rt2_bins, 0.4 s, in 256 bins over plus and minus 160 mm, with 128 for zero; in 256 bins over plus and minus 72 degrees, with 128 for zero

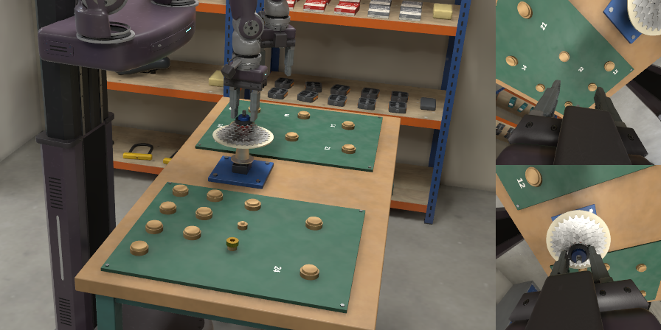R 342 -21 156, 0 0 -100, 100 1 0, 40. L 344 217 198, 1 0 -100, -83 -56 -1, 67. Base. Camera 863 -1600 793, -28 86 -42, 95 32 4

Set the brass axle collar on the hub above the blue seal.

0 129 126 145 128 127 128 147 128 128 128 128 128 128 73 128 128 128
